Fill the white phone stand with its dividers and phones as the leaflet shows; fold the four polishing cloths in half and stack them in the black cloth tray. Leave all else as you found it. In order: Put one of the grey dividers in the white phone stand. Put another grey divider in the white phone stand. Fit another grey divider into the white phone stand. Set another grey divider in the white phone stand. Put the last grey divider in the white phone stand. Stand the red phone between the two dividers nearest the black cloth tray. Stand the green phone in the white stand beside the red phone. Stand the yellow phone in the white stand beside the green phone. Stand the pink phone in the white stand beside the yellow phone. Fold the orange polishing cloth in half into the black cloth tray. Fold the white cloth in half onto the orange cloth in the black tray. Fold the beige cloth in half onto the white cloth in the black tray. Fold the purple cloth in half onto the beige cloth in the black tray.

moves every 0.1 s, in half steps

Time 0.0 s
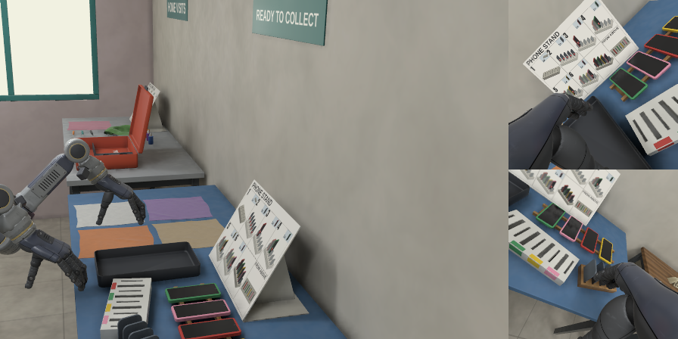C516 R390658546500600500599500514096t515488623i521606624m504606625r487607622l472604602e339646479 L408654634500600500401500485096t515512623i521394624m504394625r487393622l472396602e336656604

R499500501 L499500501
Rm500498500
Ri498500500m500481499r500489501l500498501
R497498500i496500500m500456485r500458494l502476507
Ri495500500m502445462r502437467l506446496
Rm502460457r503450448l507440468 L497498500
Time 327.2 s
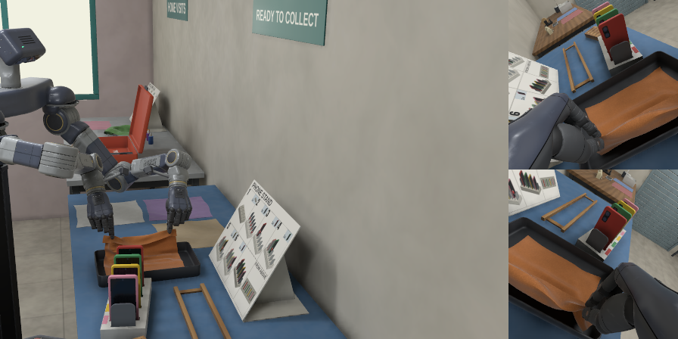C516 R393680669516599506531500405000t516538625i517551626m506545563r490543556l478542551e371606621 L438680684484598494469500595000t516462625i517449626m506455563r490457556l478458551e383658754

R505500479492500497500 L505500482492500497500
R505500476492500497500 L507500475492500497500
R507500475490500495500 L507500472490500495500
R507502472489500497500 L507502472487500495500
R507504472489500497500e500492503 L505504473489500497500
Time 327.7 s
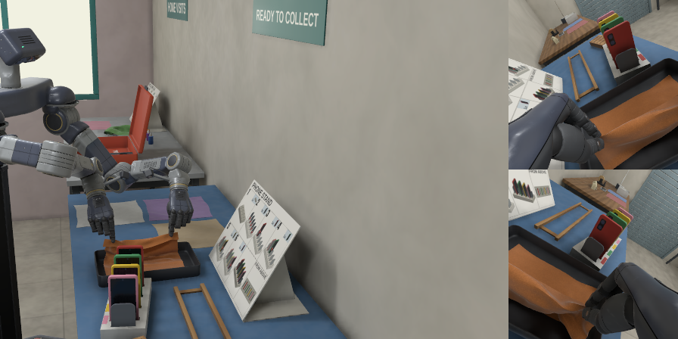C516 R395681662519598497531491405000t516538625i517551626m506545563r490543556l478542551e370605619 L440680676487598485469510595000t516462625i517449626m506455563r490457556l478458551e383658751

R507506472487500495500e501490501 L507506472489500497500
R508508473487500495500 L508508473487500495500
R508510473489500497500 L507512475487500495500
R507512475489500497500 L505512473489500497500
R505514473489502497500 L507512475489498497500
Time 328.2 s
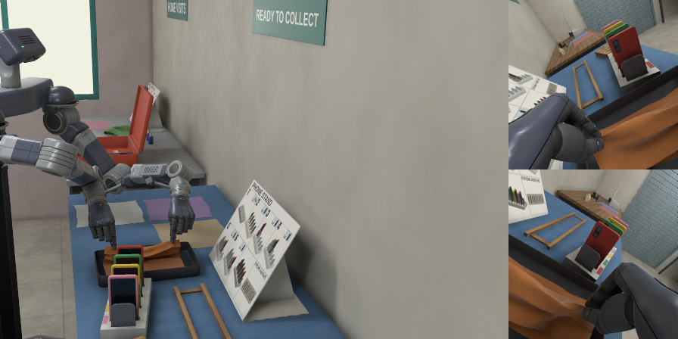C516 R398683653523596486531479407000t516538625i517551626m506545563r490543556l478542551e370604620 L443683668490596475470521593000t516462625i517449626m506455563r490457556l478458551e382659749

R505516476489500497500 L508514476487498495500
R505516476487500495500 L505516476489500497500
R505516476487500495500 L504516478490500495500
R507516478490500495500e505504509 L507516478489500497500
R505518479492500497500 L505518479489500497500
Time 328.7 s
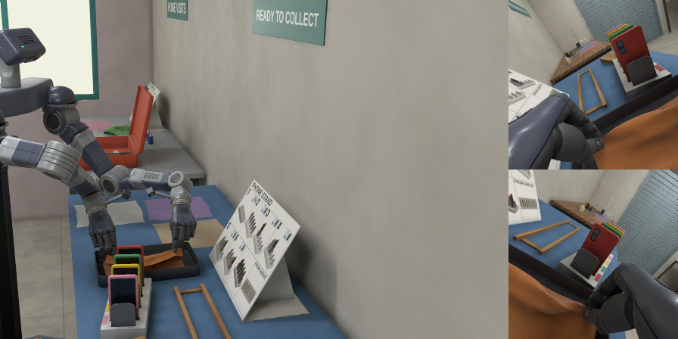C516 R400688646526593476529469410000t516538625i517551626m506545563r490543556l478542551e371607621 L445687661493594465470531590000t516462625i517449626m506455563r490457556l478458551e381659746

R505516482490500498500 L505516482490500495500
R503512486492500497500 L502512485492500497500
R502508490494500497500 L501508489494500497500
hold
hold
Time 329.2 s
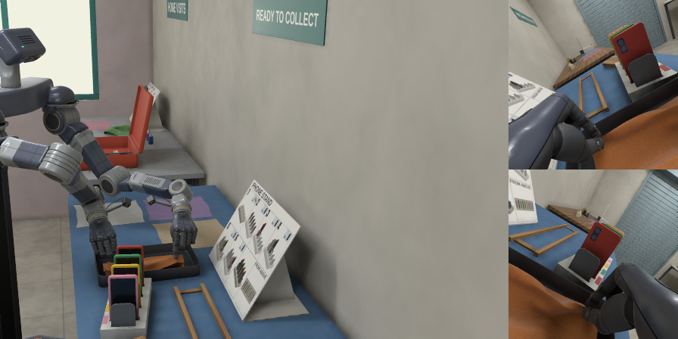C516 R401691642528591470529463412000t516538625i517551626m506545563r490543556l478542551e372609622 L446691657495591460471537588000t516462625i517449626m506455563r490457556l478458551e380659743

L499498501
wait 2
R499504501 L499504501
R497510503 L498510504
R496516504 L497514506
R497516506e497524497 L497516506
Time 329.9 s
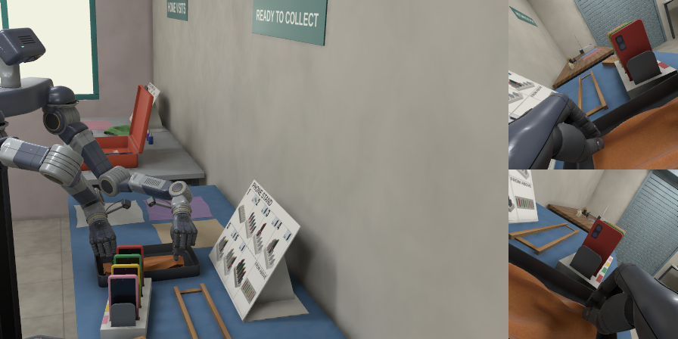C516 R401693643528591471529463412000t516538625i517551626m506545563r490543556l478542551e372611623 L446692658495592460471537588000t516462625i517449626m506455563r490457556l478458551e379660744

R498516507503500500500e493528493 L497516506501500501500
R495516507504500502500e493524493 L495516507504500502500
R495514507504500502500 L495512507504500502500
R497510506504500502500 L497510508
L497506506503500500500
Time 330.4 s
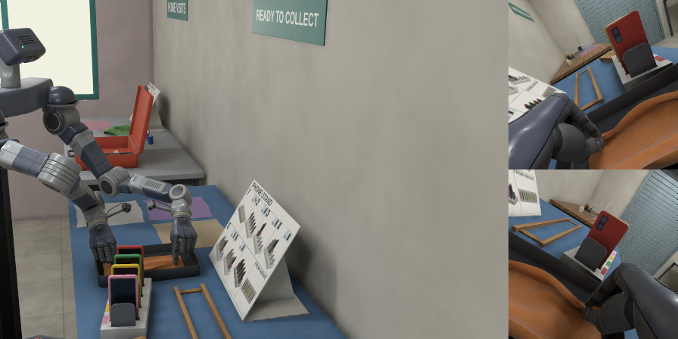C516 R401697644527592473529466411000t516538625i517551626m506545563r490543556l478542551e371616621 L446696659494592462471535589000t516462625i517449626m506455563r490457556l478458551e379660744

R497502503
L497498500500500500500
hold
hold
hold
R498492504 L498494504
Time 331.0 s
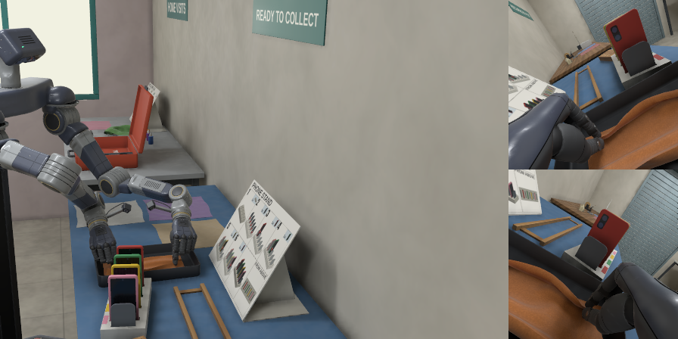C516 R400698645527593474529466411000t516538625i517551626m506545563r490543556l478542551e371616621 L446697660494593463471534589000t516462625i517449626m506455563r490457556l478458551e379660744

R497486508503500500500 L497486508503500500500
R495480513507500502500 L495478513507500502500
R494474514508500503500 L492474515508500503500
R492470518508500503500 L492470518508500503500
R492468521510500502500 L492468521511500503500
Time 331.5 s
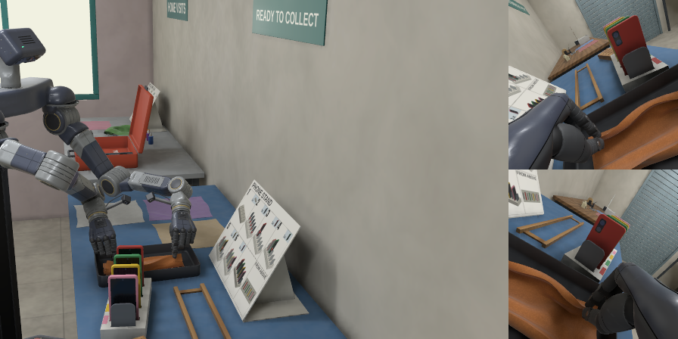C516 R399692648525595479530472409000t516538625i517551626m506545563r490543556l478542551e370613619 L444691663492594468470528591000t516462625i517449626m506455563r490457556l478458551e380660746

R490470525511500503500 L490468525511500503500
R490472528511500503500e499484496 L490470528511500503500
R489474529511500503500e501484501 L489474529511500503500
R489478532513500505500 L489476529511500503500e511494517
R489482532513500505500 L489480532513500505500
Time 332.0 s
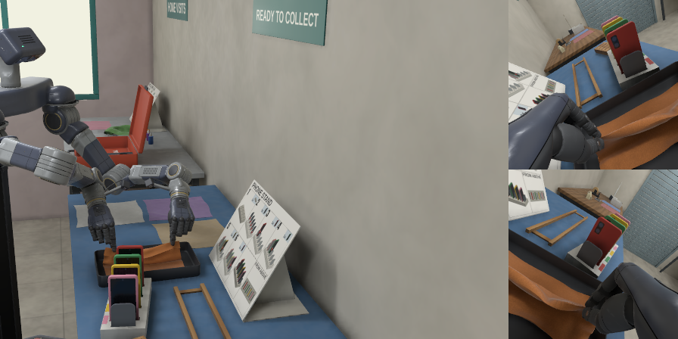C516 R397685656521597490531484406000t516538625i517551626m506545563r490543556l478542551e369609618 L442684671489597479469517593000t516462625i517449626m506455563r490457556l478458551e381659750

R489482532511500503500 L488482535513502505500
R488486535513500505500 L488486535513502505500
R487492536513500505500 L488492535513500505500
R487498533511500503500 L489496532513500505500
R489500529511500503500 L489500529511500503500
